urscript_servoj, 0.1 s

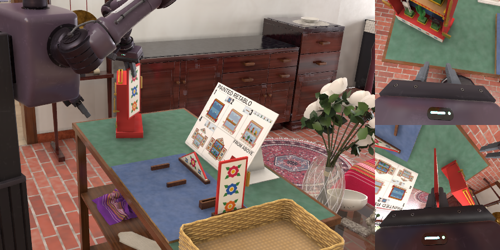R joints 124 10 -109 111 -60 2 166, 456 65 339, 38 18 -91, -44 90 0, 7. L joints 61 92 -107 136 -15 -37 -90, 365 271 135, 53 -11 -84, -20 -98 0, 41. Torso joints 828. Base. Camera -577 -1342 825, 64 67 -37, 74 -68 4
servoj([2.1635, 0.1748, -1.8996, 1.9315, -1.0475, 0.0433, 2.9046]) # right
rq_move(240) # right
servoj([1.0688, 1.6055, -1.8690, 2.3701, -0.2593, -0.6401, -1.5694]) # left
rq_move(160) # left
set_torso([0.828])
set_base([0.000, 0.000, 0.0000])

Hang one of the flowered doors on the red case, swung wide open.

servoj([2.1223, 0.0458, -1.8842, 1.8525, -1.0110, 0.0322, 2.8545]) # right
rq_move(255) # right
servoj([1.0738, 1.5895, -1.8638, 2.3690, -0.2910, -0.6581, -1.5412]) # left
set_torso([0.829])
set_base([0.000, 0.000, -0.0002])
